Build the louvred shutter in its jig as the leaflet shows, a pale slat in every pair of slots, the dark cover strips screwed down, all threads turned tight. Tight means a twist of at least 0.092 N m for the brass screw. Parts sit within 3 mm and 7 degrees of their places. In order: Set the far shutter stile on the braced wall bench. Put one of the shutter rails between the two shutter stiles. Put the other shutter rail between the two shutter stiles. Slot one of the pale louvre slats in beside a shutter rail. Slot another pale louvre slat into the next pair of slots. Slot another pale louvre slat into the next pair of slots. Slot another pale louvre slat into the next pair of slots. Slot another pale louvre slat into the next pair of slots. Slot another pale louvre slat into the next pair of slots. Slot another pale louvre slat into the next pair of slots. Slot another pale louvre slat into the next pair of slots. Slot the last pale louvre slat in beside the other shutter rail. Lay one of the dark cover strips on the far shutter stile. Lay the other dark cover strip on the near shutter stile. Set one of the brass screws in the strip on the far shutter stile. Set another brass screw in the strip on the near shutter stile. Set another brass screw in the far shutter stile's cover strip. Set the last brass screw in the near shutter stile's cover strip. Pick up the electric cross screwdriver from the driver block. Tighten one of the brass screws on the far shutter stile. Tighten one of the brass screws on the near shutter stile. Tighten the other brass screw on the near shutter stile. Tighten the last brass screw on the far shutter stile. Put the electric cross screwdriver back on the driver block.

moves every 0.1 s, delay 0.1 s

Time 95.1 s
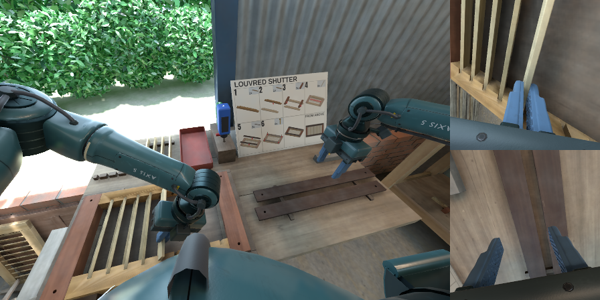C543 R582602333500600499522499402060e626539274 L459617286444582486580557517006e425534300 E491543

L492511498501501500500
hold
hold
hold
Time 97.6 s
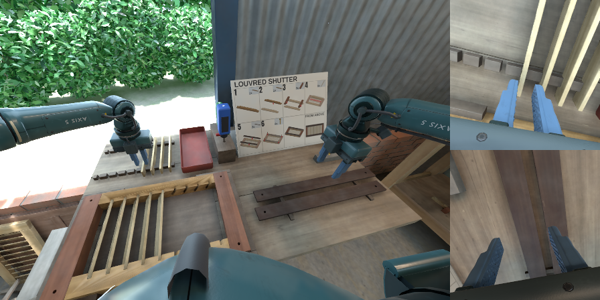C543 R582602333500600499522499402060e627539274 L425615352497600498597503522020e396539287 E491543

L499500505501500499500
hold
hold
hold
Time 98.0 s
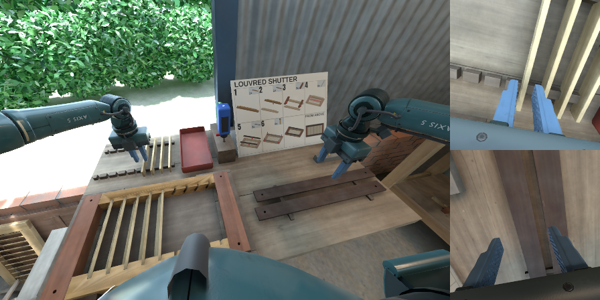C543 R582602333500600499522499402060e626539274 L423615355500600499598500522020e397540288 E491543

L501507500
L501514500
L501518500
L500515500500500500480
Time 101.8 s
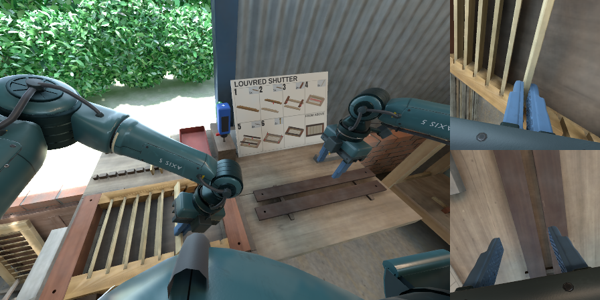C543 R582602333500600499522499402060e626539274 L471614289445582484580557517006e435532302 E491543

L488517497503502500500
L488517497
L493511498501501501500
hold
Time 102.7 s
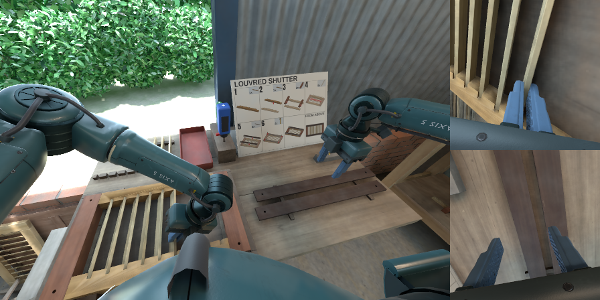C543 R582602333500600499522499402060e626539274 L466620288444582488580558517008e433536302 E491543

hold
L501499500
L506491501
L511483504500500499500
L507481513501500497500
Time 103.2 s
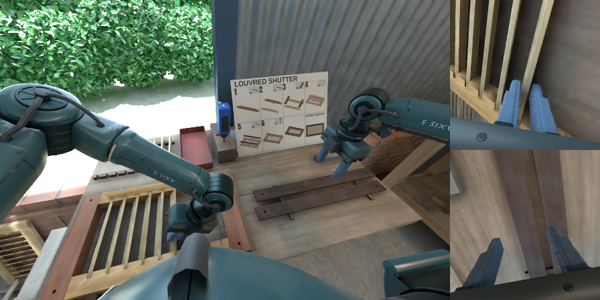C543 R582602333500600499522499402060e626539274 L467619288444582488580558517014e434535302 E491543

L498484524502500495500
L483490538502499491500
L472496551502500487506
L465499558503500485500
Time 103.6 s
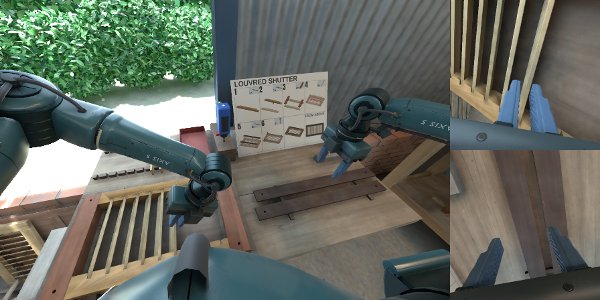C543 R582602333500600499522499402060e626539274 L466613297450586489584551518014e427530300 E491543

L463499560504500485500e454496482
L463498560504500485500
L464498560504500485500
L464499560504500484500
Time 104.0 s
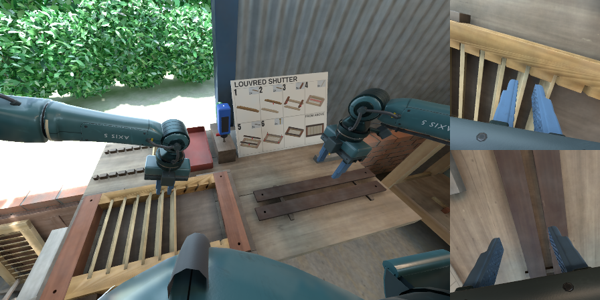C543 R582602333500600499522499402060e626539274 L452613322470595493593531520020e408530293 E491543

L464499560504500484500
L466505556504500486500
L471510550503501488500
L480509535502501491500
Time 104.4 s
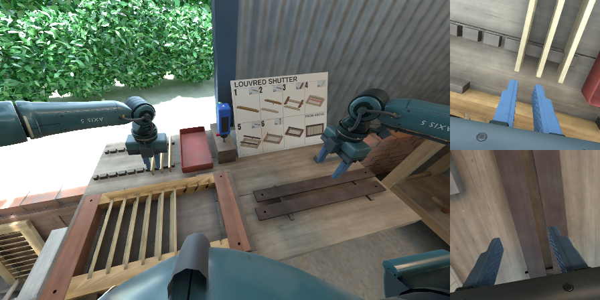C543 R582602333500600499522499402060e626539274 L437613347491600497597509522020e400535290 E491543

L490504519502500495500
L498501507
L501500502501500499500
hold
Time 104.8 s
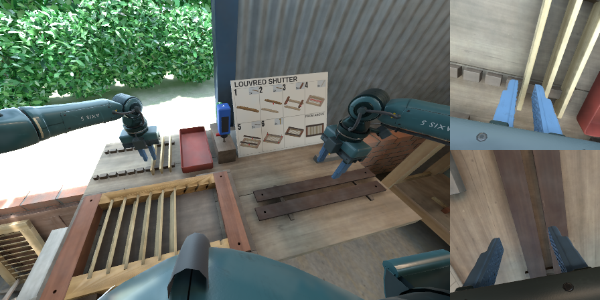C543 R582602333500600499522499402060e626539274 L431615357500600499598500522020e401540291 E491543

hold
hold
L501507500
L501514500
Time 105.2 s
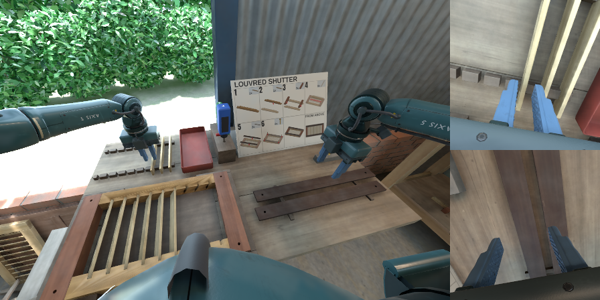C543 R582602333500600499522499402060e626539274 L431615357500600500598500522020e401540291 E491543

L500518500
L500516501500500500480
L500510500
hold
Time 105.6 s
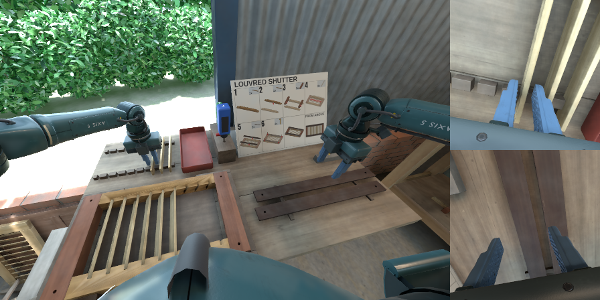C543 R582602333500600499522499402060e626539274 L432622357501600500598500522016e402544291 E491543

L499500500
hold
hold
L500499500
L500494500
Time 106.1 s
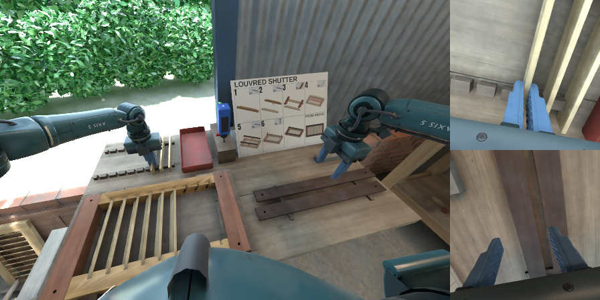C543 R582602333500600499522499402060e626539274 L431622357501600500598500522006e402544291 E491543

L500487500
Re500500500 L502476498500500501500e498483499
L506469493499500502500
L515476481498500505500
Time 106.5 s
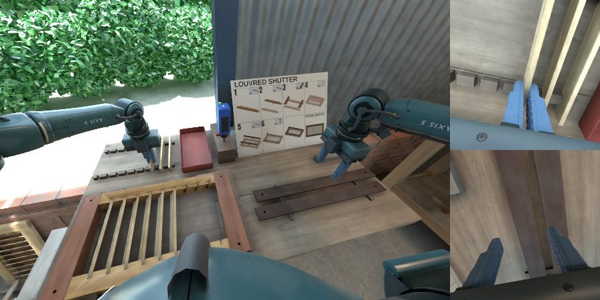C543 R582602333500600499522499402060e626539274 L432617356500600500598500522006e402541291 E491543

L525490468497500508500
L534498456496500511500
L540498450496499513500
L543498447495499514500
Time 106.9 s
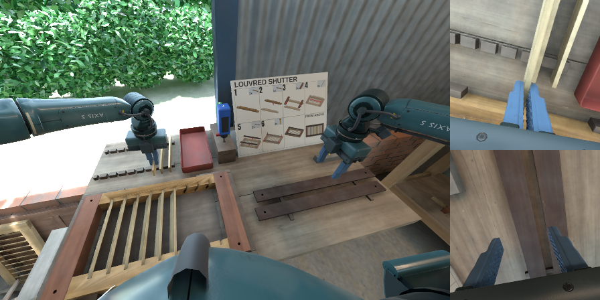C543 R582602333500600499522499402060e626539274 L441611345490599497597511521006e402534290 E491543

L543498446495500514500
L543499446495500514500e537490516
L543498445495500514500e545492517
L544497446495499514500
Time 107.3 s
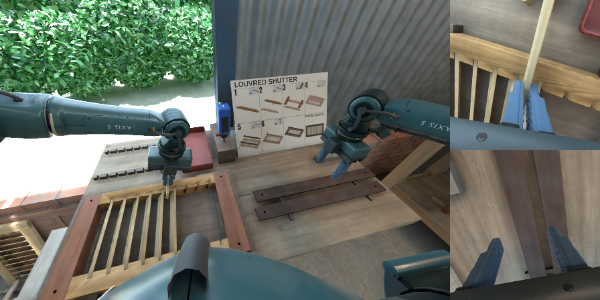C543 R582602333500600499522499402060e626539274 L458610322470595491593531520006e413529296 E491543

L543498447495499513500
L540503450495499512500
L536507455496500511500
L525505468497500508500
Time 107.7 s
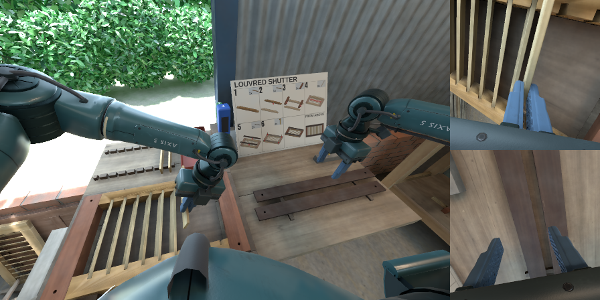C543 R582602333500600499522499402060e626539274 L475610300452587485585550519006e434530301 E491543

L514502483498500504500
L505500494
hold
hold
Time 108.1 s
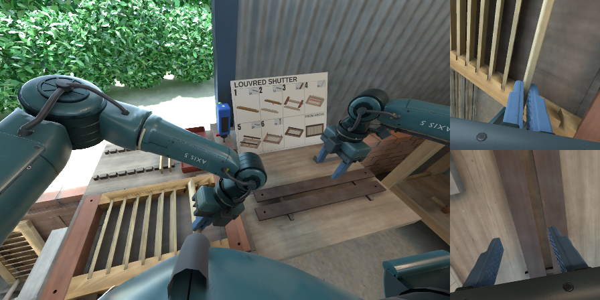C543 R582602333500600499522499402060e626539274 L482611291445582483580557517006e445533302 E491543

hold
L497505500
L494509499501500501500
L493509500
L494507502
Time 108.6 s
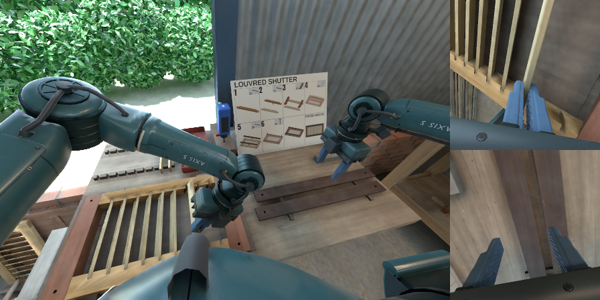C543 R582602333500600499522499402060e626539274 L481613291445582483580557517006e444534302 E491543

L493510501501501500500
L490514498502502500500
L488517497503502500500
L489517497502501500500e499502500
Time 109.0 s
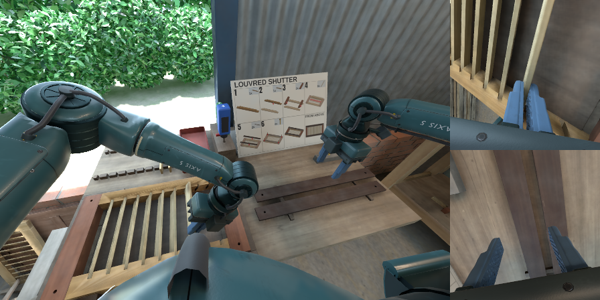C543 R582602333500600499522499402060e626539274 L477618290445582486580557517006e442536303 E491543

L493510498e500501500
L498503499e500501500
hold
hold
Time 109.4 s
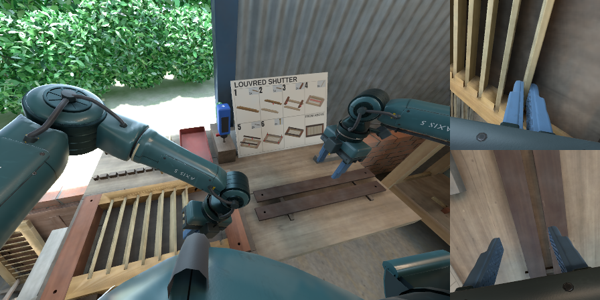C543 R582602333500600499522499402060e626539274 L475621290445582487580557517006e442536302 E491543

L500500500500500500510
L500500500500500500508
hold
hold
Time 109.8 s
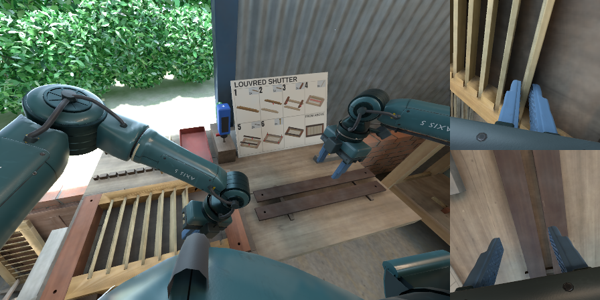C543 R582602333500600499522499402060e626539274 L475621290445582487580557517014e442536302 E491543

L501499500
L506491502
L510483505
L507481513501500498500
L498484523501500495500
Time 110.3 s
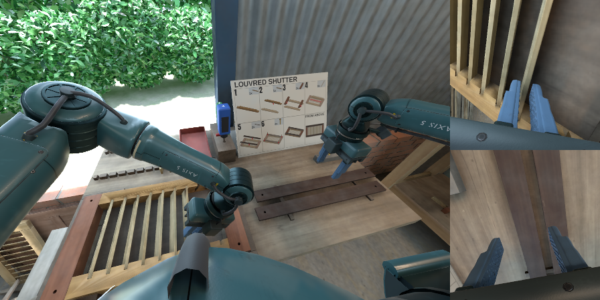C543 R582602333500600499522499402060e626539274 L477618291445582487580557517014e443534302 E491543

L483490538502500490500
L470496551503500487506
L463499557503500485500
L462499559504500485500
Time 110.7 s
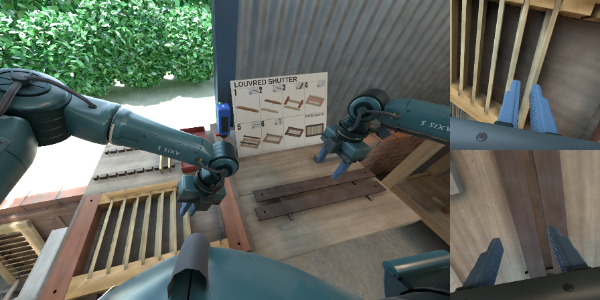C543 R582602333500600499522499402060e626539274 L472613305455589489587546519016e430530301 E491543

L463498559504500485500
L463498560504500485500
L463498560504500485500e473508489
L463499559504500485500e481510492
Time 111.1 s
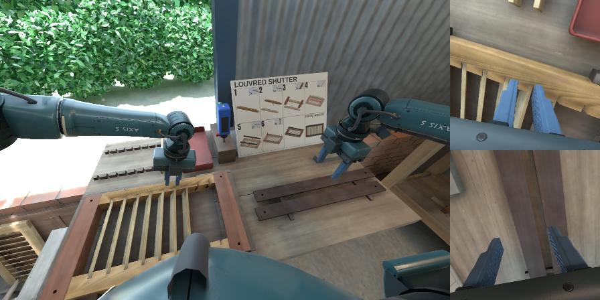C543 R582602333500600499522499402060e626539274 L457613330476597494595525521020e411531295 E491543

L466504556504500486500e489514495
L469510550504501487500
L479509535503501491500
L489504519501500495500
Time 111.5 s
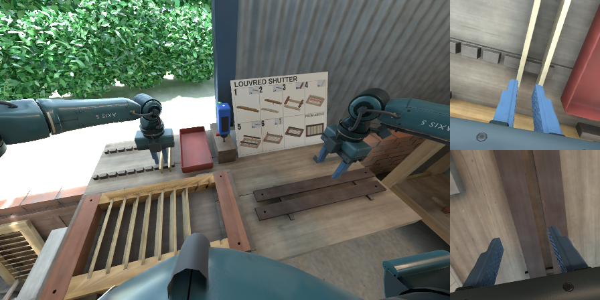C543 R582602333500600499522499402060e626539274 L442614353496600498598504522020e406537293 E491543

L498500508501500498500
hold
hold
hold
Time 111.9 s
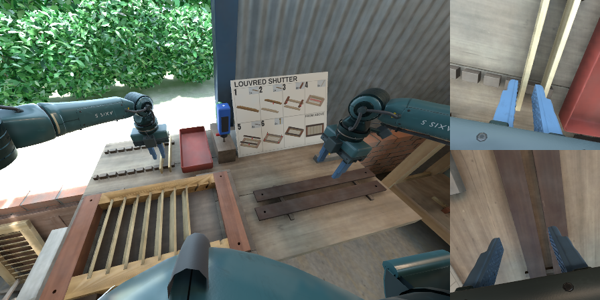C543 R582602333500600499522499402060e626539274 L439615359501600500598500521020e407540294 E491543

L500507500
L500514500
L500518499
L500515500500500500480
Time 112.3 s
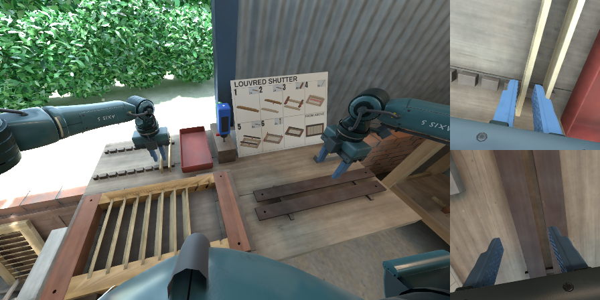C543 R582602333500600499522499402060e626539274 L439619358500600499598500522020e407541294 E491543

L500510500
hold
hold
hold
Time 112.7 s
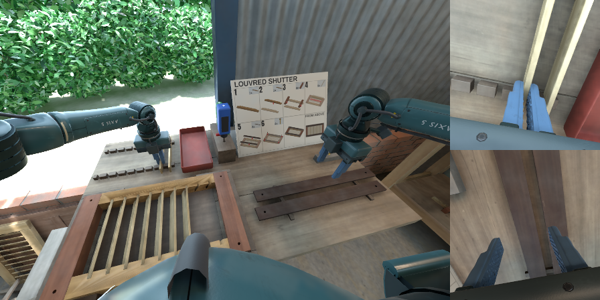C543 R582602333500600499522499402060e626539274 L439622358500600499598500522006e408543294 E491543

hold
L500499500
L500494500
L501486500
L502475498499500501500
L505470493499500502500
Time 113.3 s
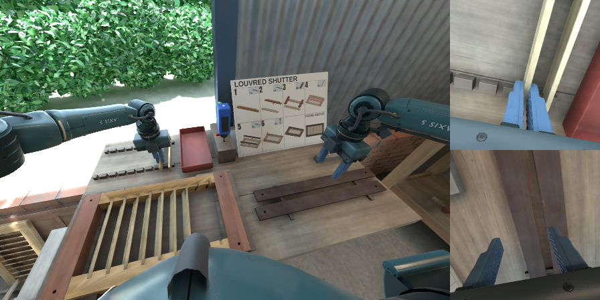C543 R582602333500600499522499402060e626539274 L439620358500600500598500522006e407542294 E491543

L515477481498500505500
L526490468497500508500
L536498457496500511500
L542498450496499513500e518483507
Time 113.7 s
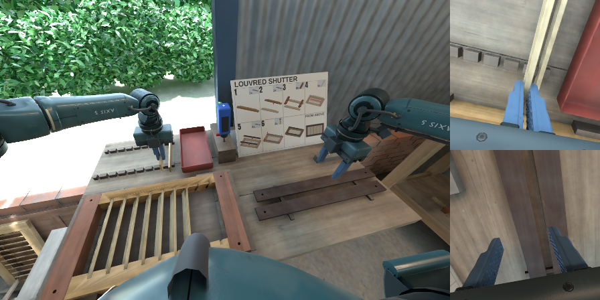C543 R582602333500600499522499402060e627539274 L445611351494600497597507521006e407535294 E491543

L544498447496499514500e526484510
L544498446495500514500e534487512
L544499446495500514500
L545498446495499514500
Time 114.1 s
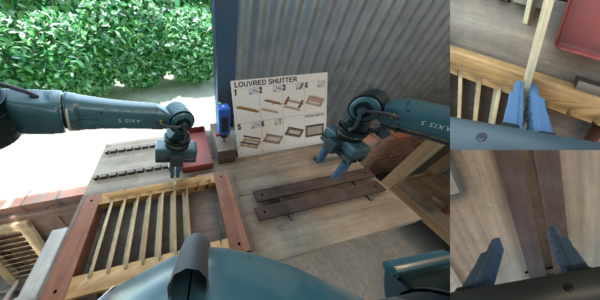C543 R582602333500600499522499402060e626539274 L462610330475596492594526521006e416529297 E491543

L545498446495499514500
L544498447495500513500
L541502450496500512500
L537506456496500511500
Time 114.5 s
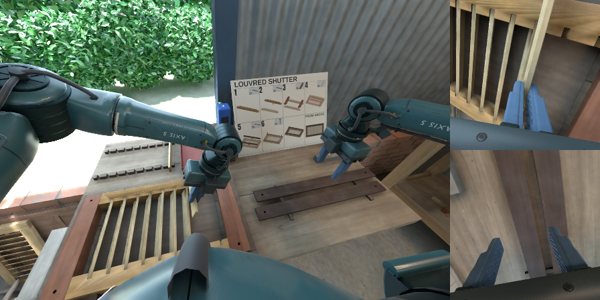C543 R582602333500600499522499402060e626539274 L480609307456589486587546519006e437529302 E491543

L526506469497499508500
L514502483498499504500
L505500493
L502500498500500500500
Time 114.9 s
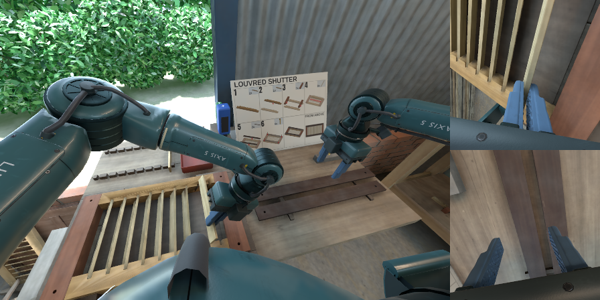C543 R582602333500600499522499402060e626539274 L491611293445582483580557518006e453533302 E491543

hold
hold
hold
L496505500
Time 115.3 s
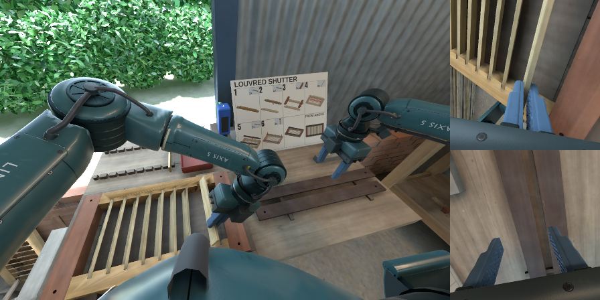C543 R582602333500600499522499402060e626539274 L492611293445582483580557517006e453533301 E491543

L493509499
L493509500
L494507502500501500500
L493510501501501500500
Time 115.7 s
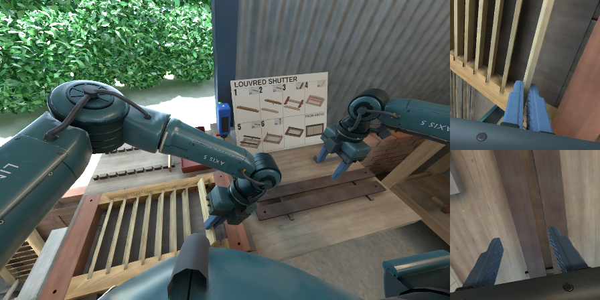C543 R582602333500600499522499402060e626539274 L490613293445582483580557518006e452535302 E491543

L490514498502502501500
L488517497503502501500
L488517497e498502500
Re500500500 L493511498e499500500
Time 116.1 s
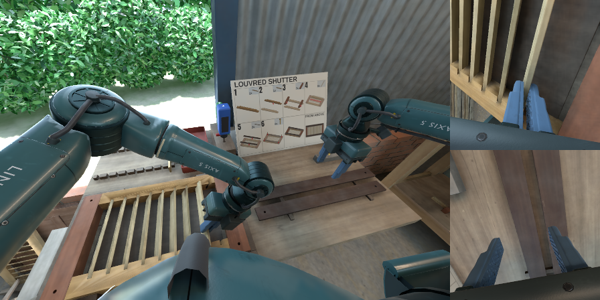C543 R582602333500600499522499402060e626539274 L486619292444582486580557517006e451536302 E491543

Le500499500
L500500500
hold
L500500500500500500510
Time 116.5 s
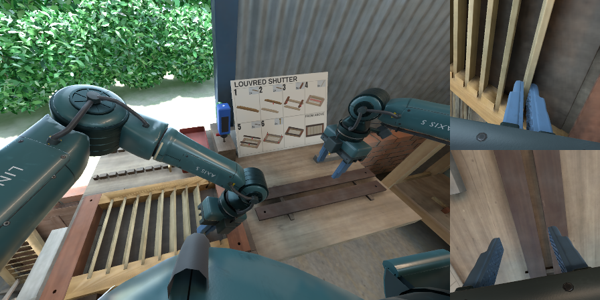C543 R582602333500600499522499402060e626539274 L484621292444582487580557517006e451536302 E491543

L500500500500500500508
hold
hold
L501499500
L506491501
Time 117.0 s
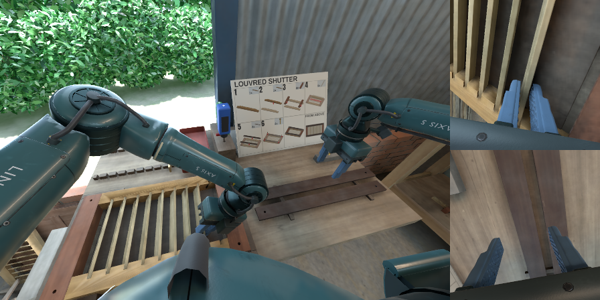C543 R582602333500600499522499402060e626539274 L484621292444582487580557517014e451536302 E491543

L510483504
L507481513501500497500
L497484524502500494500
L482489539502500491500
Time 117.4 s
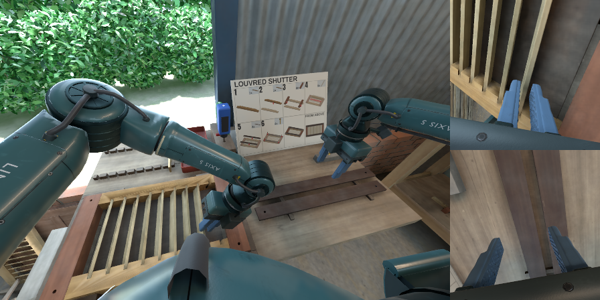C543 R582602333500600499522499402060e626539274 L487616294445583487581556517014e451533302 E491543

L469495550503500488506
L462498557503500485500
L461498559504500485500
L461497560504500485500
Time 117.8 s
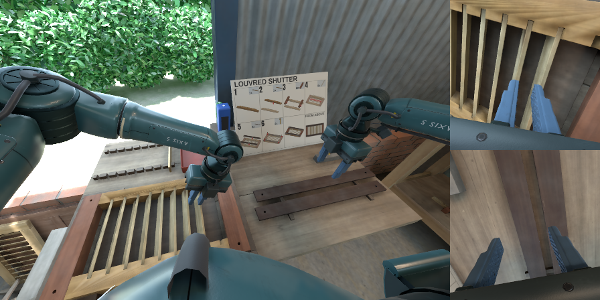C543 R582602333500600499522499402060e626539274 L476613313460591490589541519020e433530301 E491543

L462497559504500485500
L462497559504500485500
L462499558504500485500
L464504555504501486500
